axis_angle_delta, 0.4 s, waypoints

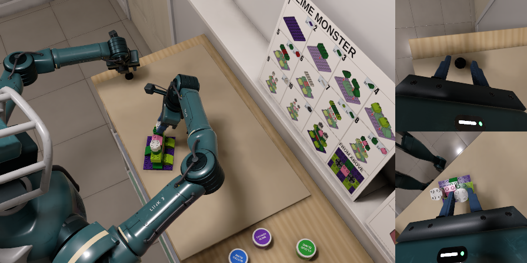R 492 20 135, -26 34 -90, 79 61 0, 30. L 634 337 56, 28 31 -91, 74 -67 0, 47. Base. Camera 2 -596 1242, 41 38 -83, 65 -76 -4

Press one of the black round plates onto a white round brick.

right position: -0.3 0.6 -0.6; rotation: -0.03 -0.04 -1.00 0.5; gripper: 1.8
left position: 0.1 -0.2 -1.5; rotation: 0.01 -0.03 1.00 1.5
base: 0.0 0.0 0.0
